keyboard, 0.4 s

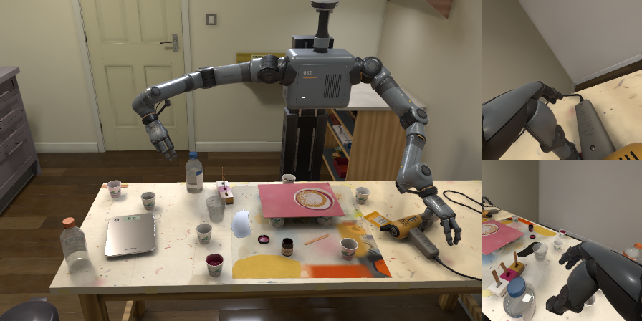R -266 708 1369, 42 90 8, 18 0 -98, 70, tips 17 3 123, 27 90 124, 6 90 125, -13 40 66. L 699 861 1053, 5 96 -28, -45 27 85, 96, tips 16 16 120, 29 -105 124, 6 -107 124, -13 -40 66. Base. Camera 1683, 1 48 88, 100 -1 0

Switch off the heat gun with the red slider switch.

R> a1 f1 w4 x1 L> d3 f1 s11 x6 thumb 1 -4 1
